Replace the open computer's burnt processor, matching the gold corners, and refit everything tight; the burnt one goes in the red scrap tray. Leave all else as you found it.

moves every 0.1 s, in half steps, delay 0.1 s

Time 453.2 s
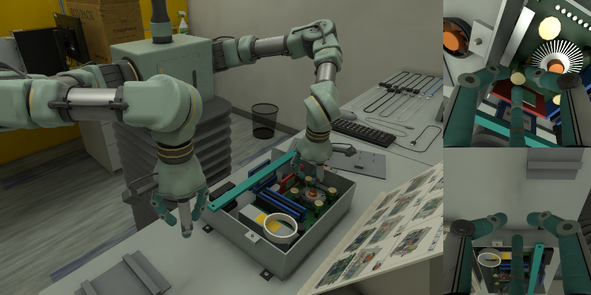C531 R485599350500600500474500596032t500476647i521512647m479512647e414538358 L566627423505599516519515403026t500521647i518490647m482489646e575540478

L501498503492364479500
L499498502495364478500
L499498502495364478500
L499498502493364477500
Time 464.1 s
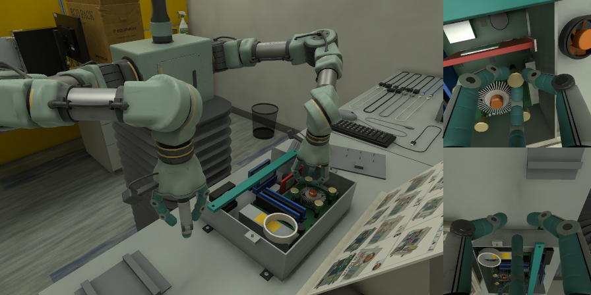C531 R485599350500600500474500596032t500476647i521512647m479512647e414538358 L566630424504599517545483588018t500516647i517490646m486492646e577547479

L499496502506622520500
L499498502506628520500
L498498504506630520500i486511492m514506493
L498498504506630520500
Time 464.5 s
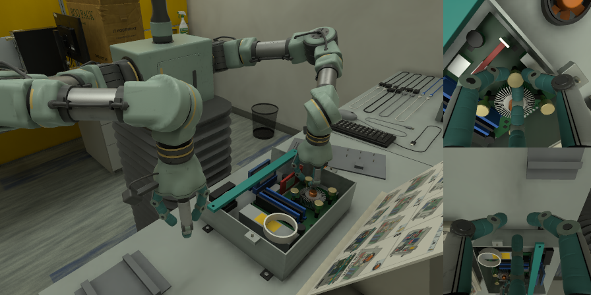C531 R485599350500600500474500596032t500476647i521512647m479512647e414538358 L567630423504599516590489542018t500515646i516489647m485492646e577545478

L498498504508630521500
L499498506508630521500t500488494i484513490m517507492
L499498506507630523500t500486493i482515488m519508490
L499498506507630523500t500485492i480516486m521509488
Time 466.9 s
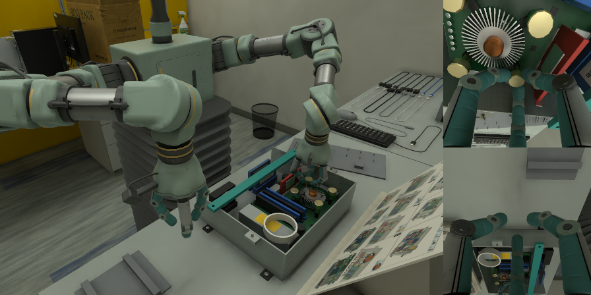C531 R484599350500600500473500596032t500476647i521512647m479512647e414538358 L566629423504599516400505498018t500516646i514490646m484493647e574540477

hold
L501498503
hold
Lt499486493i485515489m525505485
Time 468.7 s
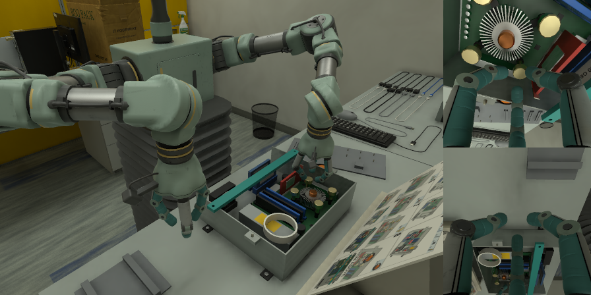C531 R484599350500600500474500596032t500476647i521512647m479512647e414538358 L567624421506599513403509479028t500522647i519489647m481489647e574536478

L546492460465380475500
L543498461464384478500
L535502468467404485500
L526508479475430488500
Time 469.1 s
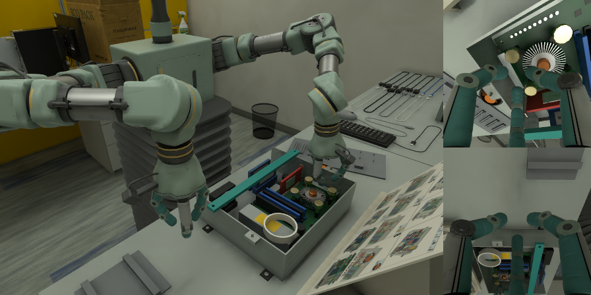C531 R484599350500600500474500596032t500476647i521512647m479512647e414538358 L575622414516599502441512420028t500522647i519489647m481489646e574537478

L514510489484458492500
hold
hold
L499498502
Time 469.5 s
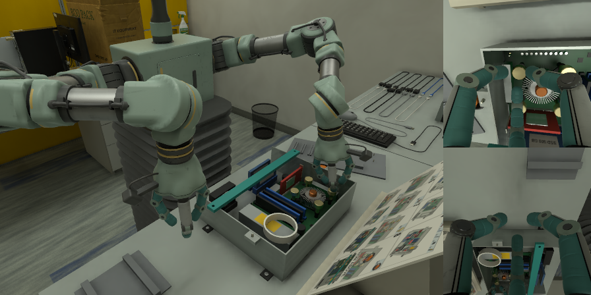C531 R485599350500600500473500596032t500476647i521512647m479512647e414538358 L579623410522598497470504405028t500522647i519489647m481489646e575539477

hold
hold
L500506504499500502500
L500520504
L500528504
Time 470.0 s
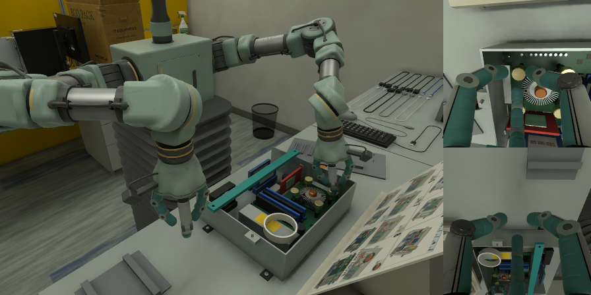C531 R484599350500600500474500596032t500476647i521512647m479512647e414538358 L579624410522598497471504404028t500522647i519489647m481489646e575539477

L498532504
L498524504
hold
hold
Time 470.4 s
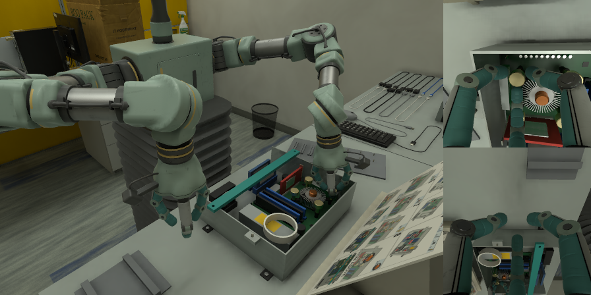C531 R485599350500600500474500596032t500476647i521512647m479512647e414538358 L579629410521598497471503404028t500522647i519489647m481489646e575543477

hold
Lt500499500i499501500
Lt500495500i495503500m504502500
hold
Lt500495500i495503500m504502500
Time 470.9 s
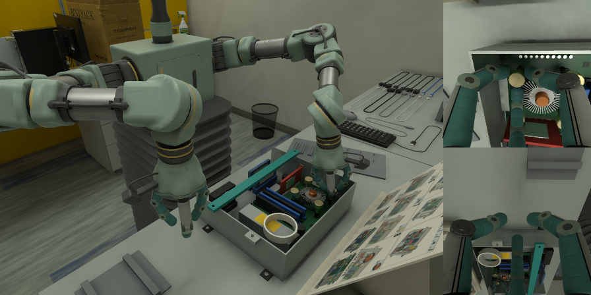C531 R485599350500600500474500596032t500476647i521512647m479512647e414538358 L579629410521598497471503404024t500519647i517490647m482490646e575543477

Lt500500499i500501499m504502500
Lt500498499i497502498m501501499
Lt500491496i489507494m509505495
Lt500485494i481511490m515509491
Lt500487495i484509492m513508493
L498496504502512501500
L498496504507532499500i485509492
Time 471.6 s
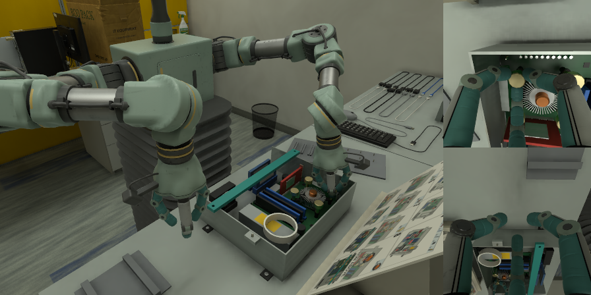C531 R485599350500600500474500596032t500476647i521512647m479512647e414538358 L579629410521598497471503404019t500517646i515491647m485491646e575543477

L500496504510550498500
L498496504512558497500t500487493i483511490m516508491
L498496504514560498500t500488494i487511492m515505493
L498496504514562498500t500487494i486513491m517506492
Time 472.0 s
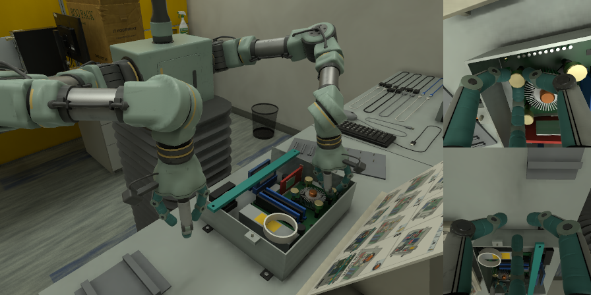C531 R485599350500600500474500596032t500476647i521512647m479512647e414538358 L579629410521598496449508414019t500517647i514489647m484493646e575542477

L498496504514562498500t500486493i484515489m519507490
L497496505512562499500t500484492i482516487m522508488
L497496505514562498500m522507488
L499496506514562498500i483517488
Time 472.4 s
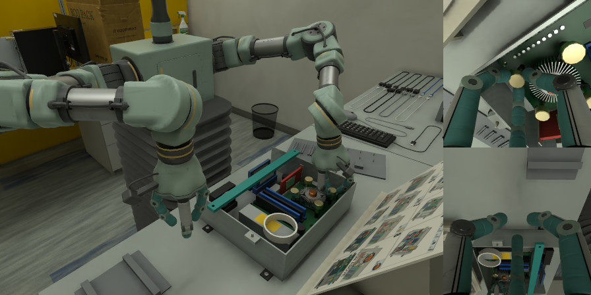C531 R485599350500600500474500596032t500476647i521512647m479512647e414538358 L579629410521598497422515439018t500516646i513489646m483493646e574541476

L499496506512554497500
L499496506510540498500i484518488m523506488
L500498504498494499500
Li486520487m524505487
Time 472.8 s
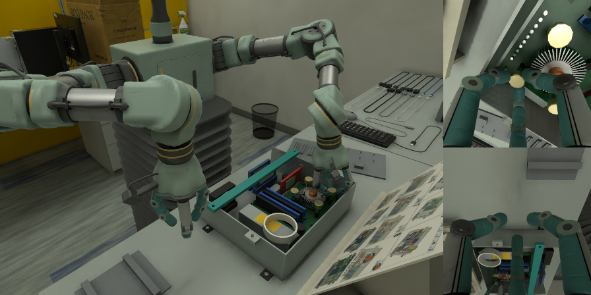C531 R484599350500600500474500596032t500476647i521512647m479512647e414538358 L579629410521598496407519468018t500516646i512488646m483494646e574540476

hold
hold
hold
Lt500489495i486512491m518504491
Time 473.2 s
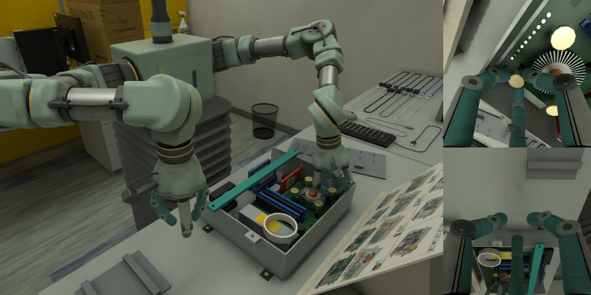C531 R484599350500600500474500596032t500476647i521512647m479512647e414538358 L579629410521598496410518460018t500516646i513489647m484493646e574541476

Lt500496499i496505498m507501498
Lt500501500i501500500m499500500
Lt500502500i502499500m498499500
Lt500503499i503499499m497498499
hold
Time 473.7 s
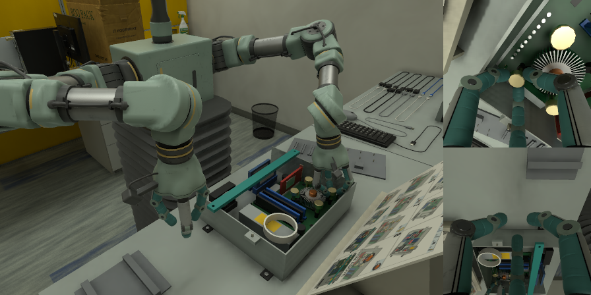C531 R484599350500600500474500596032t500476647i521512647m479512647e414538358 L579629410521598496410518460022t500518646i514488647m482492647e574541476

Lt500502500m499499500
Lt500501500i503499500
L500494500
L500474500
L501450503499498502500
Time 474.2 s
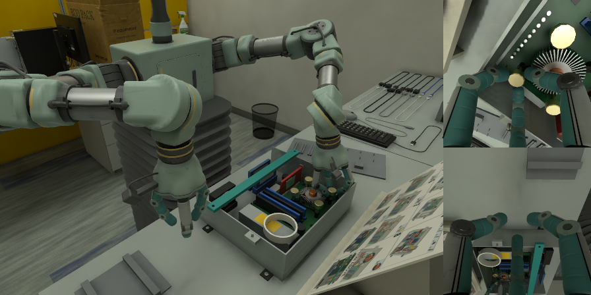C531 R484599350500600500473500596032t500476647i521512647m479512647e414538358 L579629411522598496410518460025t500520646i515488646m480491646e574540476

L503422517498492504500i503498501
L507410541498482508500i503499501
L512430577496468514500t500501501i502501500m500499500
L518460611496454518500i501502500
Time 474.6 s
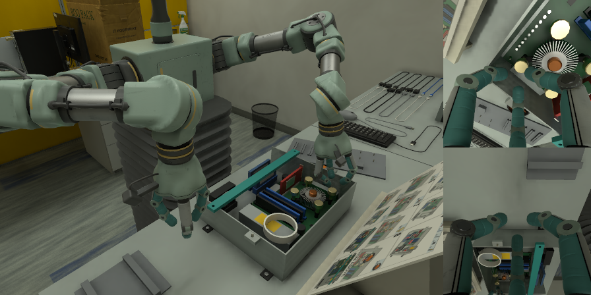C531 R485599350500600500473500596032t500476647i521512647m479512647e414538358 L579621412521598497411517458027t500520646i518487647m480491646e574534480

L524486631497444521500
L525496638497440521500m500499500
L525504638499438521500
L521516629500442520500
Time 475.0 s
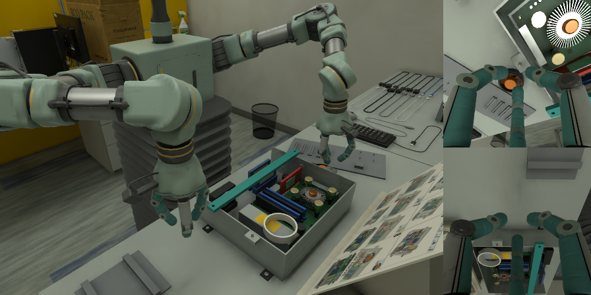C531 R485598350500600500473500596032t500476647i521512647m479512647e414538358 L583614433510600499428506431028t500521647i519488647m480490646e582531500

L515550595502458514500
L507578554502476510500
L502586523
L501568507
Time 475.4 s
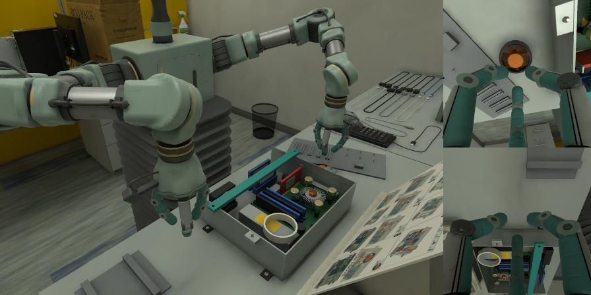C531 R485598351500600500474500596032t500476647i521512647m479512647e414538358 L586621450500600500449500414028t500521647i519488647m481489646e586537517

L499538502
L499516502
hold
hold
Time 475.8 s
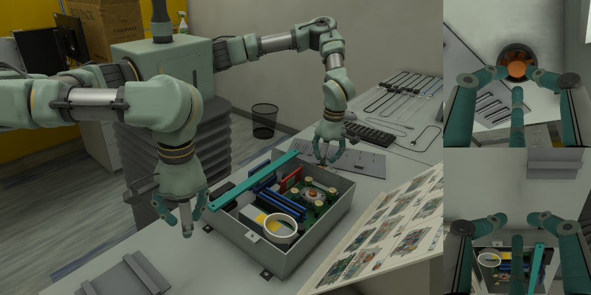C531 R485599350500600500473500596032t500476647i521512647m479512647e414538358 L586631451499600500450500414028t500521647i519488647m481489646e587543516

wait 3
L497496501
hold
L498496499
hold
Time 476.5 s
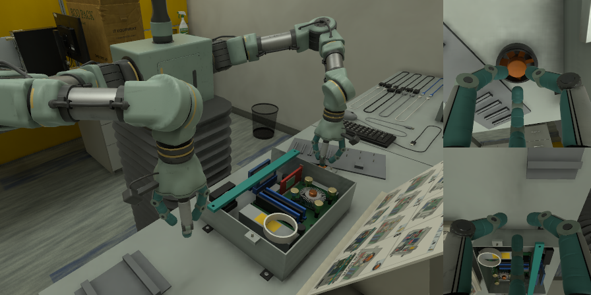C531 R485599350500600500474500596032t500476647i521512647m479512647e414538358 L586631451499600500450500414028t500521647i519488647m481489646e587543516

hold
hold
L497516505t500504500i503499500m498498500
L497532507499498497500
L497544507t500503500i502499500
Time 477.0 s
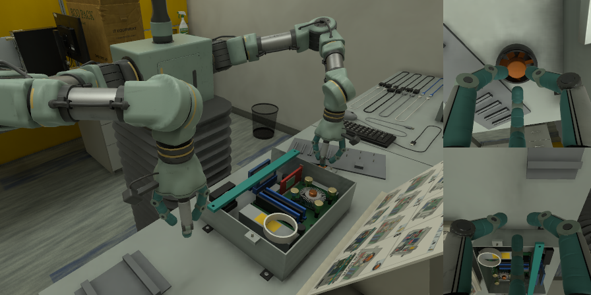C531 R485599350500600500474500596032t500476647i521512647m479512647e414538358 L586631451499600500450500414029t500522647i519488647m480489646e587543515

L498540504
L499526502
L499512502
hold
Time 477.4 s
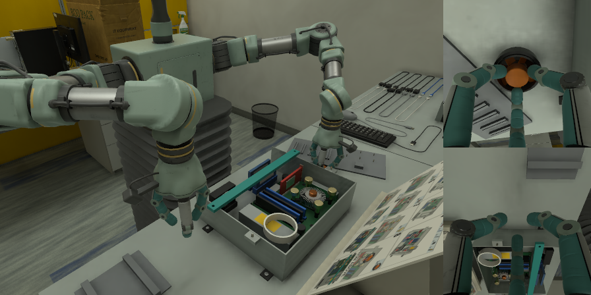C531 R485599350500600500474500596032t500476647i521512647m479512647e414538358 L586638451500600500450500413033t500525647i521488647m479488646e588547515

Li501500500
Lm499499501
Lt500496500i497502500m502501501
Li496502500m503502500
Lt500495500i496502500m504502500
Lt500494497i492505496m508505496
Lt500480490i476514485m524514485
Lt500469480i463522469m537522469
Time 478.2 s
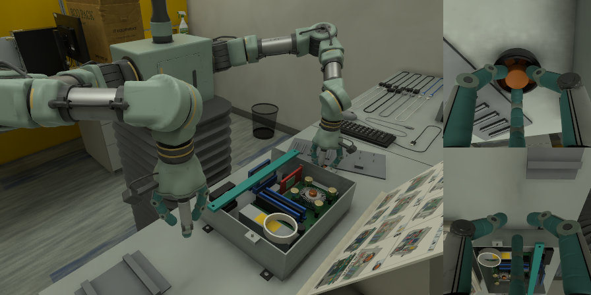C531 R485599350500600500474500596032t500476647i521512647m479512647e414538358 L586639451500600500450500413029t500522647i520489647m481489647e588548515

L499494502t500466478i460523465m539523465
L497478501t500472483i465520473m534520474e497484496
L497456501t500477487i470518479m529517480
L497424501t500477488
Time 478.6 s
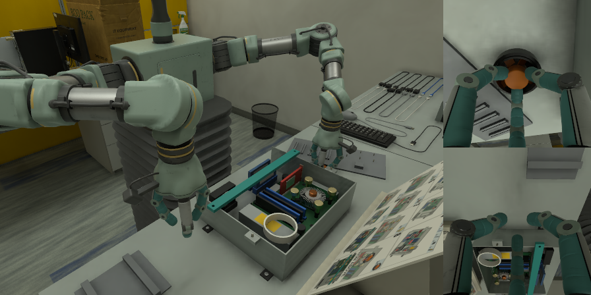C531 R485599350500600500473500596032t500476647i521512647m479512647e414538358 L586638452500600500451500413025t500520645i518489646m482490645e588547515

L497398501
L494378493
L488374479t500474485i467520475m533519476
L472398447t500470482i464521470m536520471
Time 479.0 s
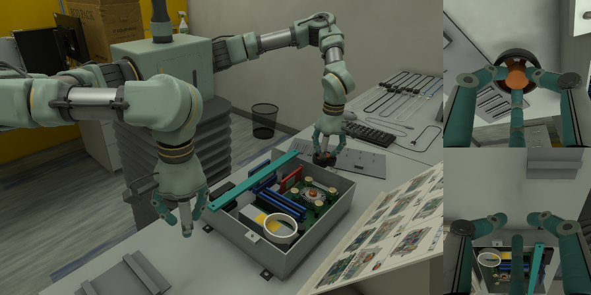C531 R485598351500600500474500596032t500476647i521512647m479512647e414538358 L585623451501600500451500413026t500521646i518489646m482490645e586538517

L458432416t500468479i461523466m539522467
L446464390
L441486381m538522467
L438494378
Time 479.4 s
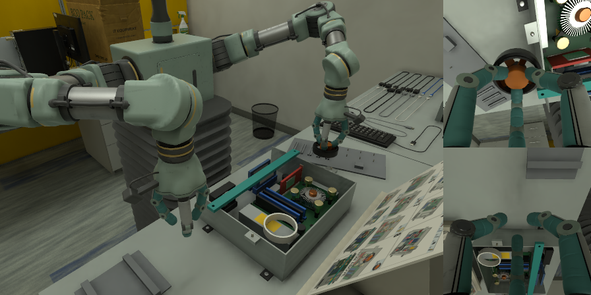C531 R485598351500600500474500596032t500476647i521512647m479512647e414538358 L580609439500600500450500413025t500520645i518489646m483489645e583531507

L439500380t500470482i463522469m536521470e458508374
L445516392t500476487i468519477m531518478e459520385
L456536411t500478488i470518479m529517480e465532401
L471548444
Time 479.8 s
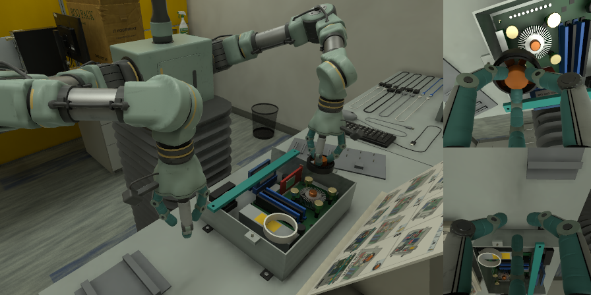C531 R485599350500600500474500596032t500476647i521512647m479512647e414538358 L570610418500600501450501413025t500520645i518489646m483489645e576531485

L488548474t500477488
L497532496
hold
hold
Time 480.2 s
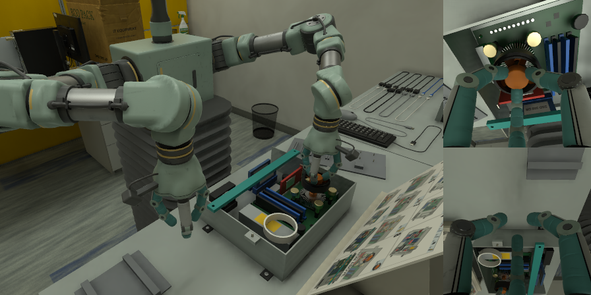C531 R485599350500600500474500596032t500476647i521512647m479512647e414538358 L566618410500600500451501413026t500521645i519489646m483490645e574537477

L498498504
hold
hold
hold
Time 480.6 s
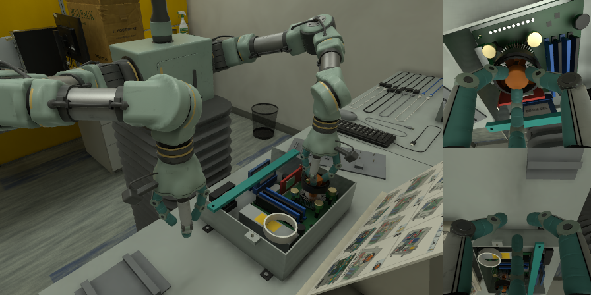C531 R484599350500600500474500596032t500476647i521512647m479512647e414538358 L566618410501600500450500413026t500521645i519489646m483490645e574537477

L500498504
L501498507
hold
L500498504
hold
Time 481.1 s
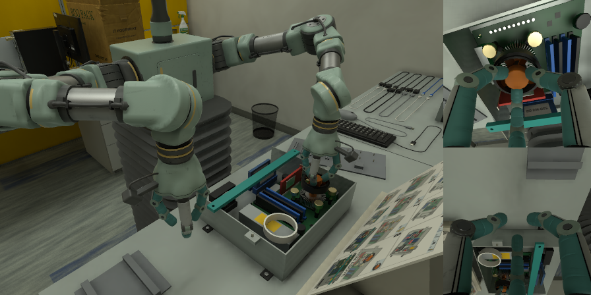C531 R485599350500600500474500596032t500476647i521512647m479512647e414538358 L566619411500600500450500413026t500521645i519489646m483490645e574537477

hold
L499512502
L496526503498500499500
L496532503
L499528502
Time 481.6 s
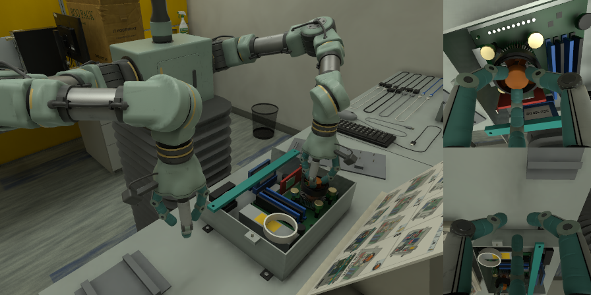C531 R484599350500600500474500596032t500476647i521512647m479512647e414538358 L566621410501600500450500413026t500521645i519489646m483490645e574538477

L501522503
L499520502
L499520502
L498518504
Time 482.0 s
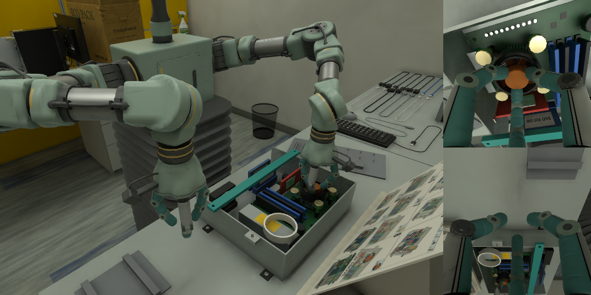C531 R485599350500600500474500596032t500476647i521512647m479512647e414538358 L566626410501600500450500413026t500521645i519489646m483490645e575541476

L500514504
Lt500474485i466519474m532518476
Lt500471482i463521470m535520472
Lt500468479i460523465m538522467
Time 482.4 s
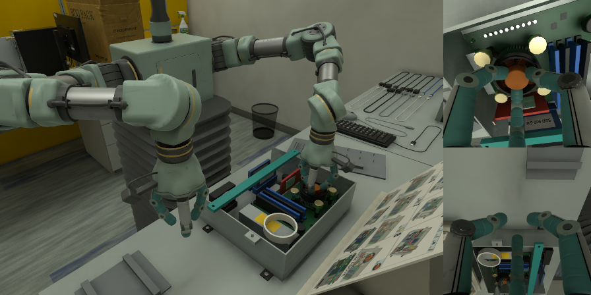C531 R484598351500600500474500596032t500476647i521512647m479512647e414538358 L566626410501600499450500413025t500520645i518489645m483490645e575542476

Lt500468480
L500514504m538522468
L500520504
L500526504
L500534504t500468479i461523466m538522467
L500542504
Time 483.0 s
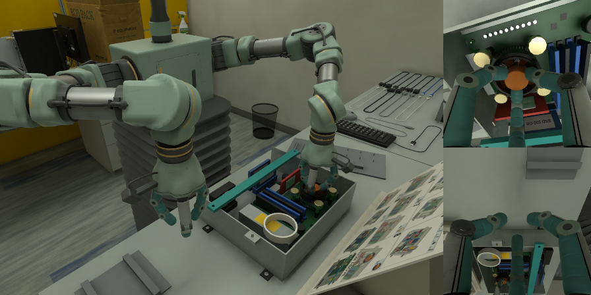C531 R484598351500600500474500596032t500476647i521512647m479512647e414538358 L566627410501600499451499413025t500520645i518489645m483489645e575543476

L500546504
L500546504
hold
hold
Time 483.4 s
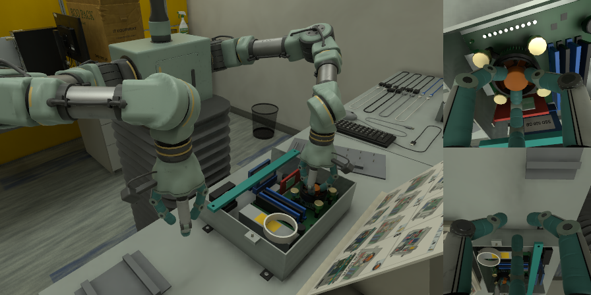C531 R484598351500600500474500596032t500476647i521512647m479512647e415538357 L566627410501600499451499413025t500519644i518488645m483489644e575543476

L501532507
L501518507500502500500
L501504507
L501494507
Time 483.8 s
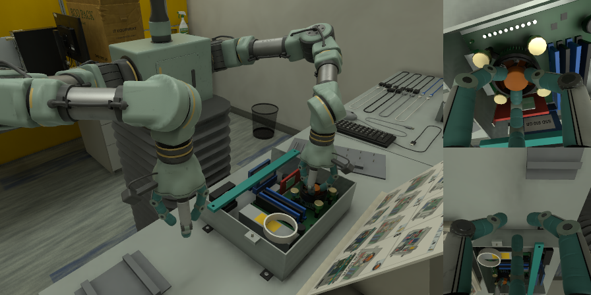C531 R484599350500600500474500596032t500476647i521512647m479512647e415538357 L566627410501600499450500413025t500519644i518488645m483489644e575543475

L499492506500500500500
hold
L500494504
Lt500472483i464522472m535521473
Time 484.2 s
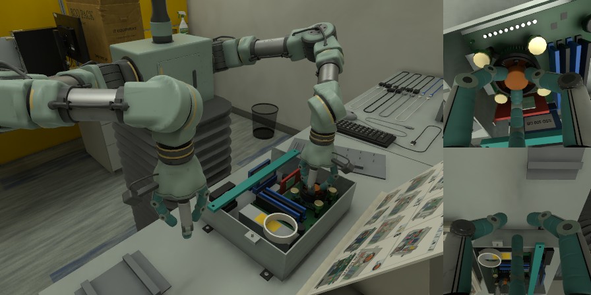C531 R485599350500600500474500596032t500476647i521512647m479512647e414538358 L566627410501600499450500413025t500519644i518489645m482489644e575542476

Lt500469480i461523467m538523468
R502498505500496500500t500496500i503502500m497502500 Lt500475486i469519478m531518478
R515502510500482500500t500488500i510506500m490506500 Lt500491496i488507494m512507494
R534506516500460500500t500480500i517510500m483510500 Lt500501500i500499500m500499500
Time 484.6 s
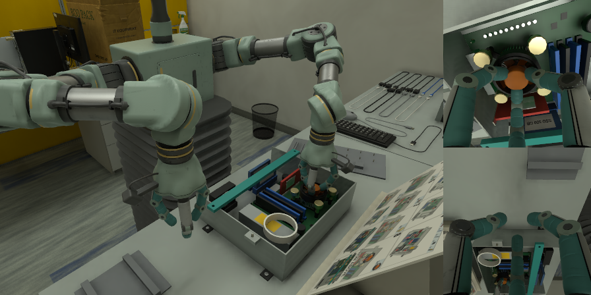C531 R485599350500600500473500596033t500475647i521512647m479513647e414538358 L566627410501600499450500413025t500520645i518489645m482489645e575542476

R559512526500432500500t500476500i521512500m478512500 Lt500502500i501499500m498499500
R581518534500408500500 Lt500502500i502499500m498499500
R596524541500390500500 Lt500501499
R604526543498380499500 L500494504t500500499
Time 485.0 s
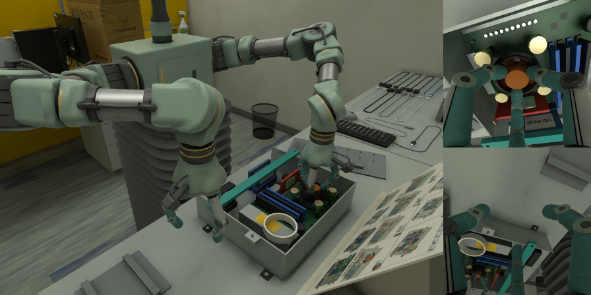C531 R495601354500600500436500576083t500449647i542524647m457525647e423537357 L566626410501600499450500413031t500524645i521488646m480488645e575542476

R606526543498374499500 L498478504m500499500
R606526543498372499500 L499458506
R606526543500372500500 L507436519
R603526544500374500500 L515424538t500501501i501499500m498499500
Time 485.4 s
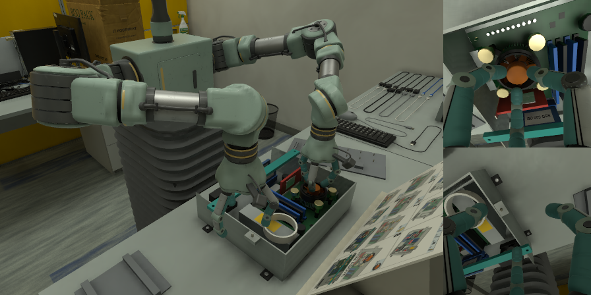C531 R514606361500600500401500512087t500448647i544525647m455526647e441538360 L566622411501600499450500413032t500524645i521487646m480488645e575540477

R597524542501382498500 L527432568t500503502i502499501m497499501
R590522538499392497500 L539448591i503499501
R570516531499414497500 L546464608t500503501m497499501
R551512524498438499500 L549470612
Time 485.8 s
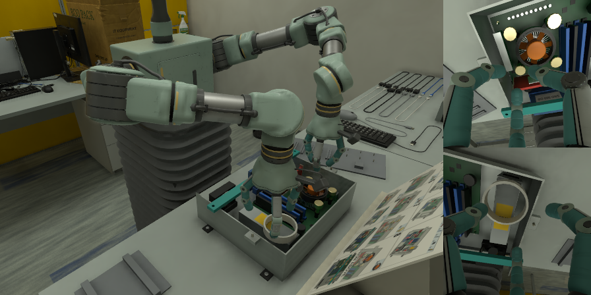C531 R531611368500600500416500446087t500448647i544525647m455526647e459540365 L571612422501600499450500413037t500526646i523487646m478487646e578532488

R527506513500464500500 L548472614502500501500
L546472613
L546472613502500501500
L547472611
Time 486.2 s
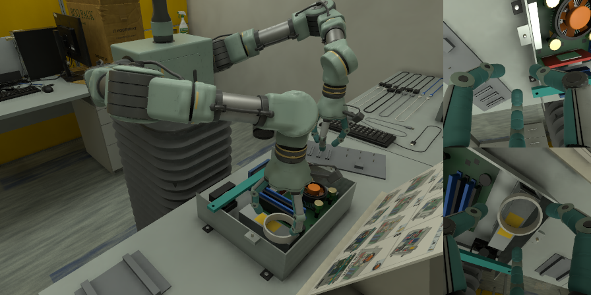C531 R536612370500600500429500429087t500448647i544525647m455526647e466541369 L580607442501600499450500413039t500528647i524486647m476486646e582529508

L547472611501500503500
L548472609e500512602
L543472605e498520598
L540474594e498530588
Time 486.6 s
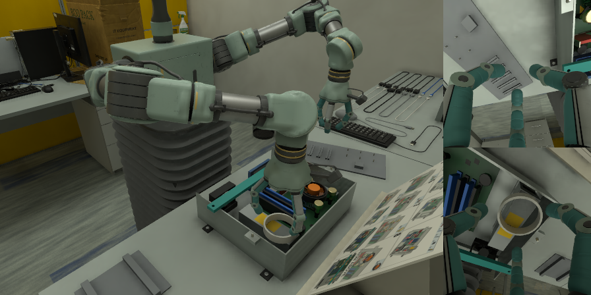C531 R536612370500600500429500429087t500448647i544525647m455526647e466541369 L588603458500600499450499413039t500528647i524486647m476486646e583529528

L530478576
L523484555
L510490531
L503494512
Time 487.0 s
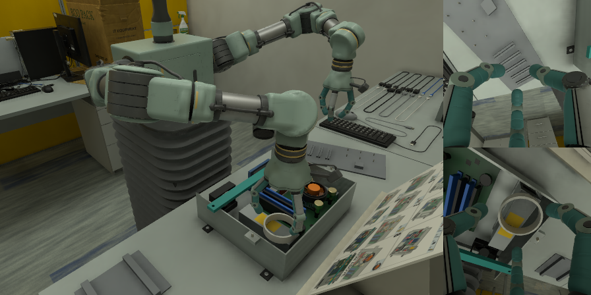C531 R536612370500600500429500429087t500448647i544525647m455526647e466541369 L594600473499600499450499413039t500528647i524486647m476486646e582533543

hold
hold
hold
hold
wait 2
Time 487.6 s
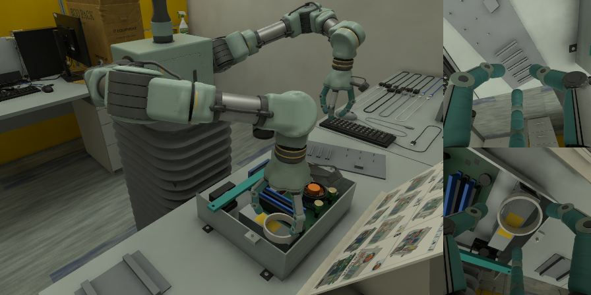C531 R536612370500600500429500429087t500448647i544525647m455526647e466541369 L595599474500600499450499413039t500528647i524486647m476486646e582533544

R494498499 L495496497
hold
hold
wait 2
R495516497
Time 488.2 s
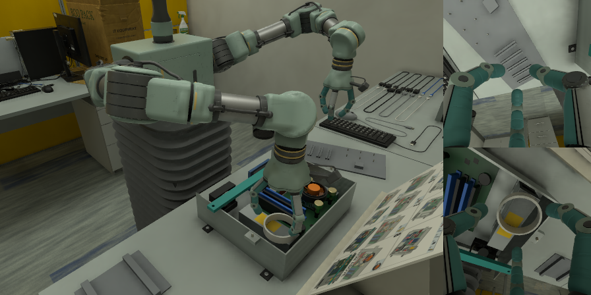C531 R536612370500600500429500429087t500448647i544525647m455526647e466541368 L595599474500600499450499413039t500528647i524486647m476486646e582533544

R494534495
R492546494
R495544496
R496528498
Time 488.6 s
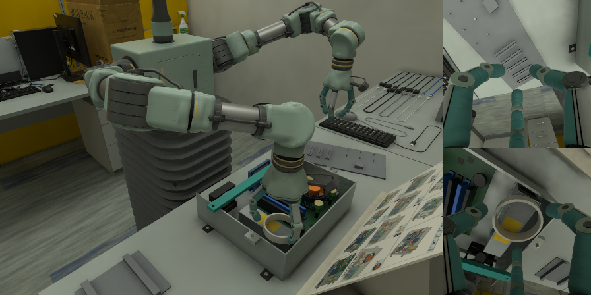C531 R535618369500600500429500429087t500448647i544525647m455526647e466544368 L595599474500600499450499413039t500528647i524486647m476486646e582533544

hold
Ri502501500
hold
Ri503501500
Rt500504500i497498500m503498500
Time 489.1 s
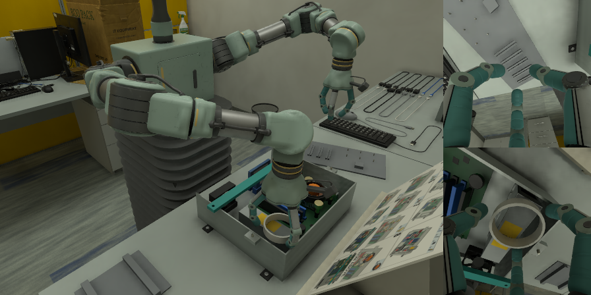C531 R535621369500600500429500429087t500448647i543526647m455526647e466546367 L595599474500600499450499413039t500528647i524486647m476486646e582533544

Rt500505500i496497500m504498500
hold
Rt500505500i496497500m504498500
Rt500505500i496497500m504498500
Rt500505500i496497500m504497500
